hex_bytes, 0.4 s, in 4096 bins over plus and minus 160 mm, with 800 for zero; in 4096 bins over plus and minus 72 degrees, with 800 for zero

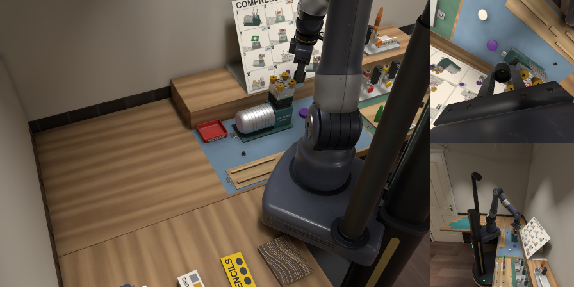R 271 781 1094, 0 100 0, -28 0 -96, 35. Base. Camera 964, 0 71 71, 100 -1 0

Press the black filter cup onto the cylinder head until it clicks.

7FE80B866800800800FF8800800800
